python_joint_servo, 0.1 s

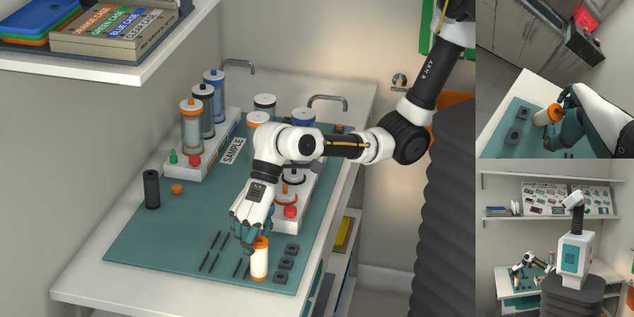R joints 12 8 99 26 -77 -28, 497 -219 902, 2 1 -100, 86 51 2, 32, tips 16 15 108, 16 79 109, 7 44 74, -10 40 66, -21 39 60. Torso joints 456. Base. Camera 1228 858 1889, -46 -72 -51, -84 54 -1
arm.servo_j([0.214, 0.139, 1.720, 0.455, -1.341, -0.488])
arm.gripper.move(0.032)
arm.move_thumb(0.016, 0.015, 0.108)
arm.move_index(0.016, 0.079, 0.109)
arm.move_middle(0.007, 0.044, 0.074)
arm.move_ring(-0.010, 0.040, 0.066)
arm.move_little(-0.021, 0.039, 0.060)
torso.move(0.456)
base.move(0.000, 0.000, 0.000)

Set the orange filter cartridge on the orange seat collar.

arm.servo_j([0.214, 0.139, 1.721, 0.454, -1.341, -0.488])
arm.gripper.move(0.028)
arm.move_thumb(0.017, 0.019, 0.106)
arm.move_index(0.017, 0.073, 0.108)
arm.move_ring(-0.010, 0.041, 0.066)
arm.move_little(-0.021, 0.039, 0.059)
